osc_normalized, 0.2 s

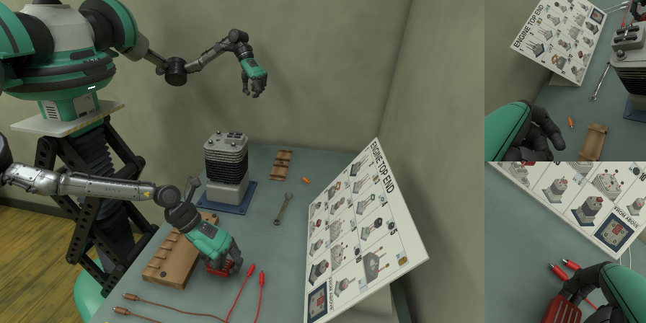R 555 -242 27, 2 0 -100, 100 -2 2, 52, tips 15 13 124, 24 81 125, 6 81 125, -9 41 57, -21 40 52. L 491 310 278, -1 2 -100, -77 64 2, 10, tips 18 -29 106, 18 -64 108, 7 -44 74, -10 -40 66, -21 -39 59. Base. Camera 747 -676 582, -25 83 -49, 96 28 -1

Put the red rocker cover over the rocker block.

[-0.023, 0.141, 0.187, -0.001, 0.001, -0.015, 0.22, 0.000, 0.000, 0.000, 0.000, 0.000, 0.000, 0.000, 0.000, 0.000, -0.007, 0.004, -0.002, -0.003, 0.006, -0.005, 0.000, 0.000, 0.000, 0.000, 0.000, 0.000, 0.79, 0.000, 0.000, 0.000, 0.000, 0.000, 0.000, 0.000, 0.000, 0.000, 0.000, 0.000, 0.000, 0.000, 0.000, 0.000, 0.000, 0.000, 0.000]
